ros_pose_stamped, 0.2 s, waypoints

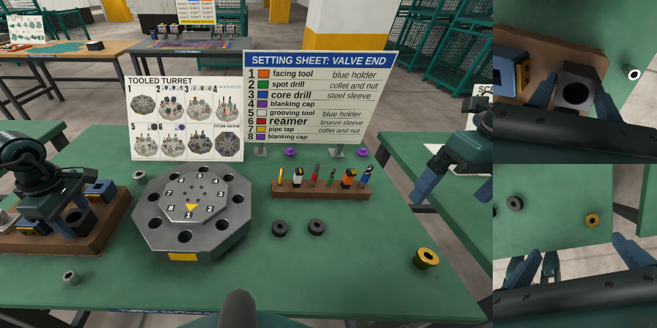R 352 -370 224, 0 0 -100, 0 -100 0, 110. L 423 390 77, 0 0 -100, -100 4 0, 56. Base. Head -2 40. Camera 114 -3 506, 76 -2 -64, -3 -100 0
right_pose: {position: {x: 0.3517, y: -0.3703, z: 0.2245}, orientation: {x: 1.000, y: 0.000, z: 0.000, w: 0.000}}
right_gripper: {position: 0.1100}
left_pose: {position: {x: 0.4228, y: 0.3899, z: 0.0771}, orientation: {x: 0.692, y: -0.722, z: -0.001, w: 0.001}}
left_gripper: {position: 0.0561}
base: {forward: 0.0000, left: 0.0000, turn_left: 0.000}
head: {pan: -0.030, tilt: 0.701}

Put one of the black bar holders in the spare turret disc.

right_pose: {position: {x: 0.3517, y: -0.3702, z: 0.2245}, orientation: {x: 1.000, y: 0.000, z: 0.000, w: 0.000}}
left_pose: {position: {x: 0.4221, y: 0.3898, z: 0.0770}, orientation: {x: 0.692, y: -0.722, z: -0.001, w: 0.002}}
left_gripper: {position: 0.0422}
base: {forward: -0.0002, left: 0.0000, turn_left: 0.000}
